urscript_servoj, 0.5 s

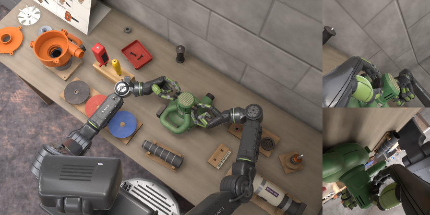R joints 59 20 -54 45 127 -101 152, 520 -41 145, 8 100 0, -90 7 -43, 18, tips 15 30 124, 24 63 125, 6 63 125, -10 43 56, -22 42 51. L joints 16 15 -8 86 -81 51 -168, 528 67 146, -8 -100 1, -100 8 -1, 18, tips 14 -29 124, 24 -62 126, 6 -63 125, -10 -42 56, -22 -42 51. Torso joints 446. Base. Camera 93 -218 1363, 27 23 -93, 54 -84 -5
servoj([1.0362, 0.3526, -0.9417, 0.7928, 2.2197, -1.7573, 2.6469]) # right
rq_move(208) # right
set_thumb([0.015, 0.030, 0.124]) # right
set_index([0.024, 0.063, 0.125]) # right
set_middle([0.006, 0.063, 0.125]) # right
set_ring([-0.010, 0.043, 0.056]) # right
set_little([-0.022, 0.042, 0.051]) # right
servoj([0.2859, 0.2576, -0.1369, 1.5061, -1.4146, 0.8948, -2.9236]) # left
rq_move(207) # left
set_thumb([0.014, -0.029, 0.124]) # left
set_index([0.024, -0.062, 0.126]) # left
set_middle([0.006, -0.063, 0.125]) # left
set_ring([-0.010, -0.042, 0.056]) # left
set_little([-0.022, -0.042, 0.051]) # left
set_torso([0.446])
set_base([0.000, 0.000, 0.0000])

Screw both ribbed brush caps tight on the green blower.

servoj([0.9767, 0.4948, -0.9251, 1.1502, 2.0249, -1.4981, 2.4427]) # right
rq_move(170) # right
set_thumb([0.015, 0.023, 0.124]) # right
set_index([0.024, 0.070, 0.125]) # right
set_middle([0.006, 0.070, 0.125]) # right
set_ring([-0.010, 0.041, 0.060]) # right
set_little([-0.021, 0.039, 0.056]) # right
servoj([0.3667, 0.4120, -0.2827, 1.6102, -1.6569, 0.9370, -2.1740]) # left
rq_move(169) # left
set_thumb([0.015, -0.024, 0.124]) # left
set_index([0.024, -0.071, 0.125]) # left
set_middle([0.006, -0.071, 0.125]) # left
set_ring([-0.010, -0.041, 0.060]) # left
set_little([-0.022, -0.041, 0.055]) # left
set_base([0.000, 0.000, 0.0002])
